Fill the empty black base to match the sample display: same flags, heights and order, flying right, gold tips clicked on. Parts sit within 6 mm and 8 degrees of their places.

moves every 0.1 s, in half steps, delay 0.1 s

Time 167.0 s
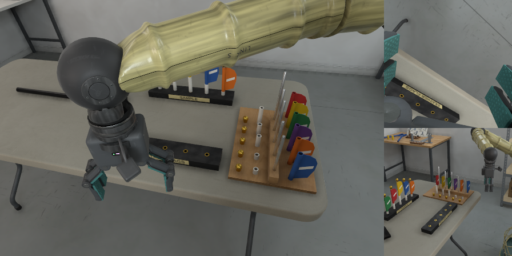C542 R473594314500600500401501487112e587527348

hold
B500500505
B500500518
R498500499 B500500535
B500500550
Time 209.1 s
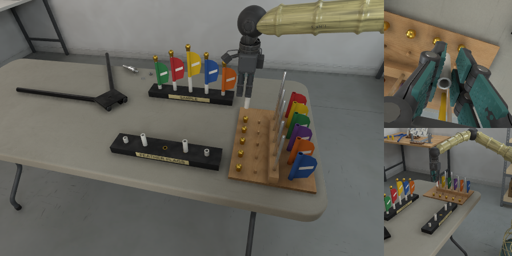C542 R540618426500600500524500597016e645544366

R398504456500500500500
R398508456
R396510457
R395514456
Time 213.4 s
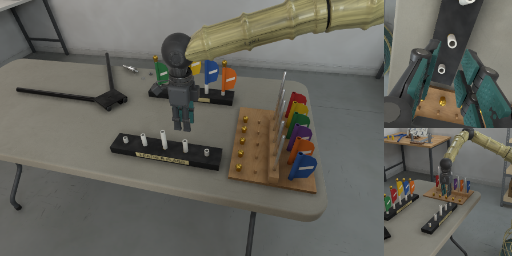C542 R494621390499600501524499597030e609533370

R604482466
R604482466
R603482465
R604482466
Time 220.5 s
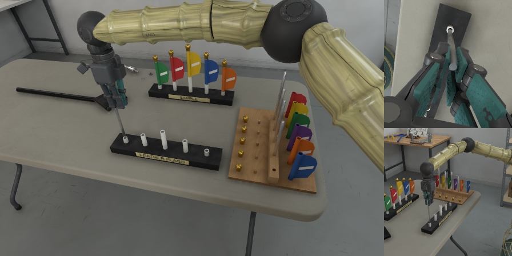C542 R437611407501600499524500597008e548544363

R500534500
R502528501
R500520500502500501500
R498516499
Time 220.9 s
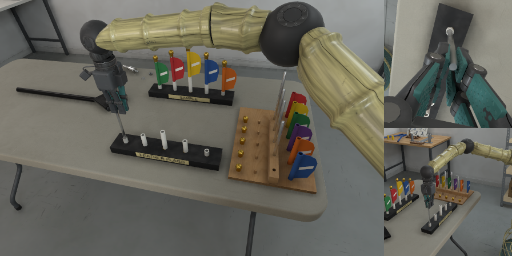C542 R437617407501600499524500597008e548546364

R501522498
R500530500
R500534500
R500524500
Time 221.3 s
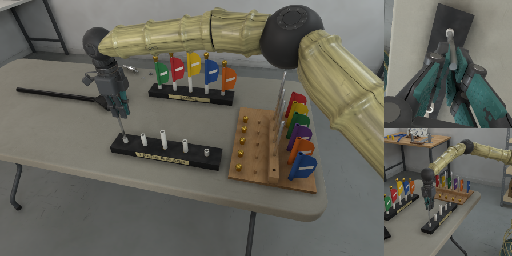C542 R437622407500600500524500597008e548548365

hold
R501500498
hold
hold
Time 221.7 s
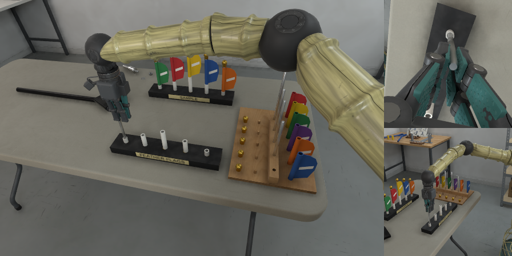C542 R437625407500600500524500597008e548549365

hold
R500500500500500500521
R500498500
R500490500
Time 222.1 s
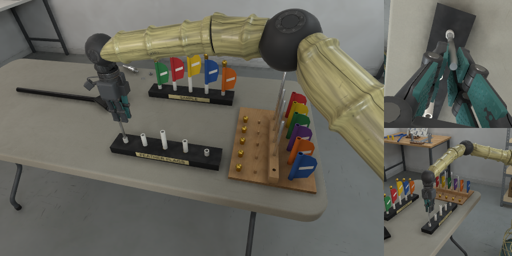C542 R437625407500600500524500597020e548549365

R501476498
R501456498
R506440500
R528432498
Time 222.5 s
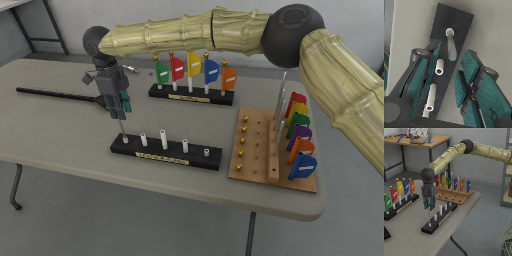C542 R437618407500600500524500597030e549547364

R559434496
R587452494
R602472493
R606486494
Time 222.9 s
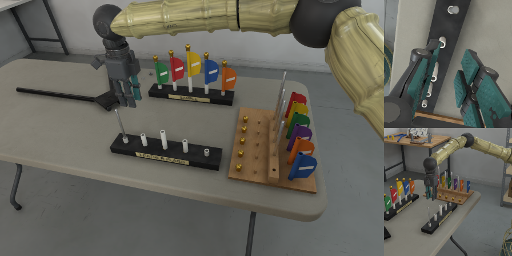C542 R451607406500600501524499597030e561538366

R609490494e607468511
R609492494
R607492493
R609492494
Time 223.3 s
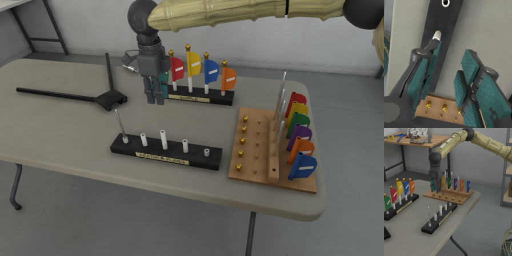C542 R474605404499600501524499597030e585531368

R609492494
R609492491
R607492493
R609492494
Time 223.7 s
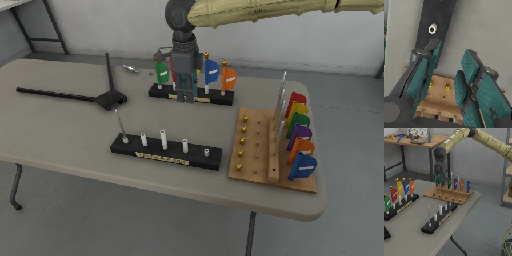C542 R497603402499600501524499597030e608528368

R609492494
R607492493
R607492493
R609492494
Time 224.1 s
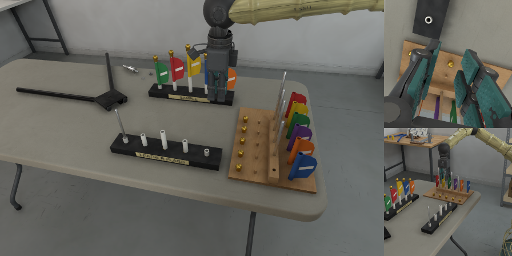C542 R520601401499600501524500597030e631529364

R609492494
R609492494
R607490493498500496500
R609492494
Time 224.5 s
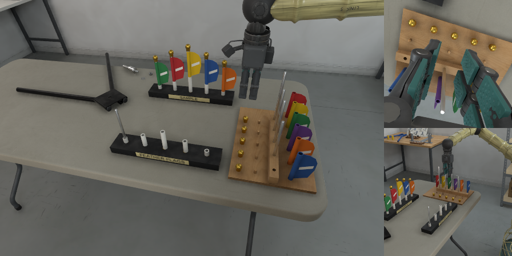C542 R543599400499600500524500597030e653533358

R606496494
R604504493e590550464
R596516494
R566528497
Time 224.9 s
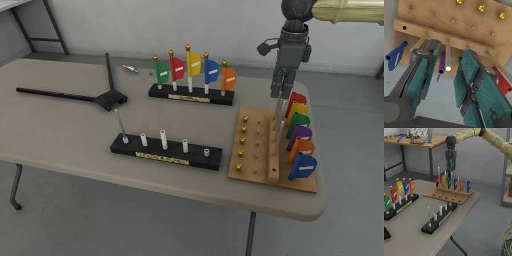C542 R566599398500600500524500597030e673541350

R531532498
R507522498
hold
R500500500500500500500
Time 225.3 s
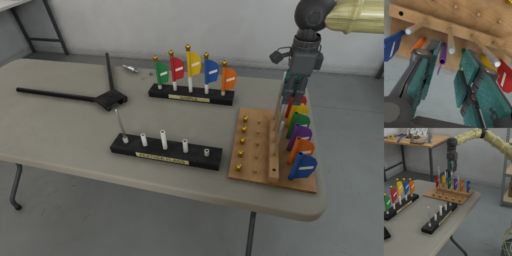C542 R572605398501600500524500597030e680547347

hold
R500502500
R498518499
R498534499
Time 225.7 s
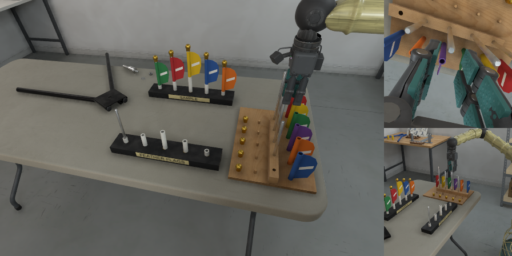C542 R572605398500600500524500597030e681547347

R500546500
R500544500
R498532499
R498514499
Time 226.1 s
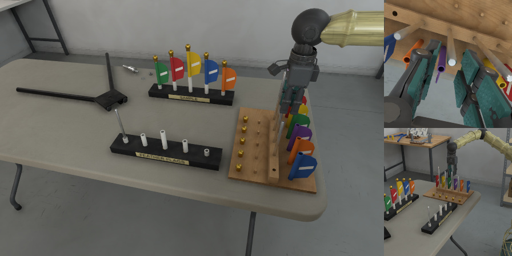C542 R572614398500600500524500597030e681550348

R498504499
hold
R500500500500500500470
hold
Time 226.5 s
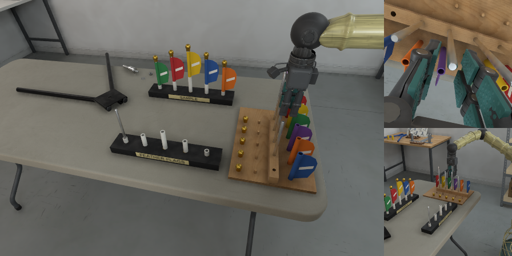C542 R572616398500600500524500597030e681550348

hold
hold
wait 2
R498496499
R498484499
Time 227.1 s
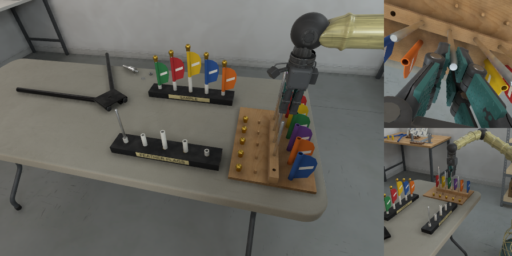C542 R572616398500600500524500597008e681550348

R498466499
R498440499
R497420497
R483408498
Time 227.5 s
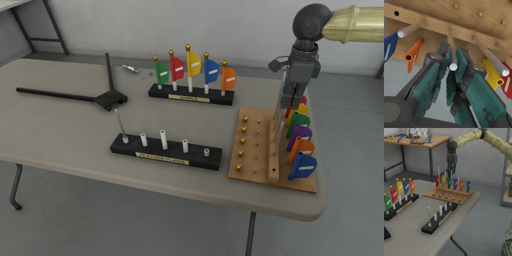C542 R572609398500600500524500597008e681548347

R467406501
R442416503
R419432501e429446523
R404454501
